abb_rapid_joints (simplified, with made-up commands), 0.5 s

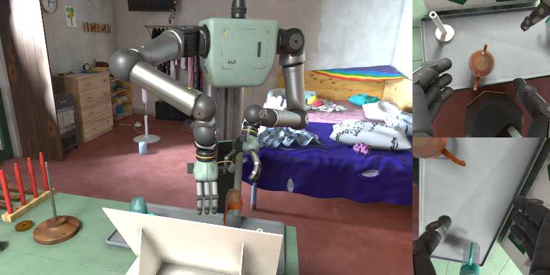R joints 75 48 -103 101 -68 -15 151, 467 -262 156, 0 -1 -100, 99 -17 0, 85, tips 0 -52 145, 23 50 146, 0 50 147, -23 50 147. L joints 5 13 -57 117 -7 -76 115, 382 -106 193, 41 -38 -83, -68 -74 1, 85, tips 0 54 145, 23 -48 147, 0 -49 147, -23 -49 147. Torso joints 893. Base. Camera 1285 -505 645, -91 27 -31, 28 96 1
T_ROB_R: MoveAbsJ [75.0,47.9,-102.9,101.2,-68.3,-14.7,151.3], v10, fine, tool0;
T_ROB_R: g_MoveTo 85.0;
T_ROB_R: Set_thumb [0.0,-52.5,145.0];
T_ROB_R: Set_index [23.0,50.2,146.4];
T_ROB_R: Set_middle [0.0,50.2,146.5];
T_ROB_R: Set_ring [-23.0,50.2,146.7];
T_ROB_L: MoveAbsJ [4.7,13.4,-56.5,117.3,-7.4,-75.6,115.2], v10, fine, tool0;
T_ROB_L: g_MoveTo 85.4;
T_ROB_L: Set_thumb [0.0,54.0,145.2];
T_ROB_L: Set_index [23.0,-48.1,146.7];
T_ROB_L: Set_middle [0.0,-49.1,147.0];
T_ROB_L: Set_ring [-23.0,-48.6,146.8];
Set_torso [892.6];
Set_base [0.0,0.0,0.0];

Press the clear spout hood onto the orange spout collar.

T_ROB_R: MoveAbsJ [75.0,47.9,-102.9,101.1,-68.3,-14.7,151.2], v10, fine, tool0;
T_ROB_R: Set_thumb [0.0,-52.3,145.0];
T_ROB_R: Set_index [23.0,50.6,146.4];
T_ROB_R: Set_middle [0.0,50.6,146.5];
T_ROB_R: Set_ring [-23.0,50.5,146.9];
T_ROB_L: MoveAbsJ [2.2,13.6,-54.5,123.6,-8.3,-80.6,114.1], v80, fine, tool0;
T_ROB_L: g_MoveTo 85.5;
T_ROB_L: Set_thumb [0.0,53.1,145.2];
T_ROB_L: Set_index [23.0,-49.8,146.5];
T_ROB_L: Set_middle [0.0,-50.5,146.9];
T_ROB_L: Set_ring [-23.0,-50.1,146.7];
Set_base [0.1,0.1,0.0];
